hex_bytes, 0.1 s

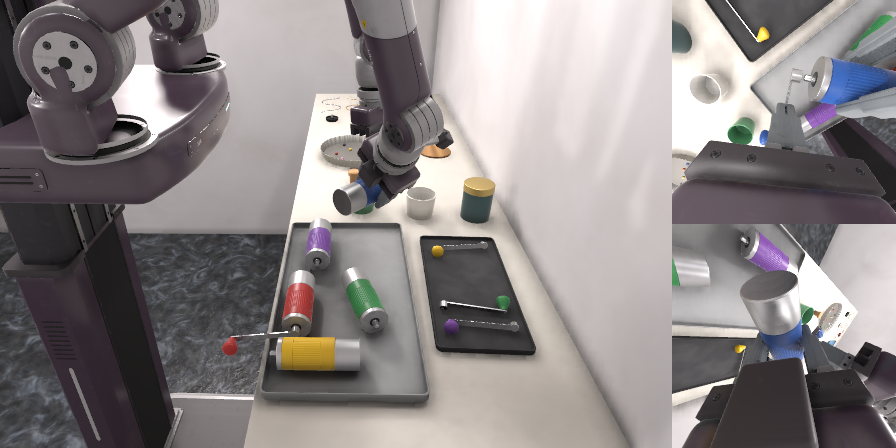R 64 394 782, -17 75 64, -54 -61 58, 47. L 80 395 869, 7 99 -8, -74 -1 -67, 1. Base. Camera 576, 0 51 86, 100 1 0

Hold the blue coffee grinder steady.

8008008008008008009A780281F805800800800FFF800800800
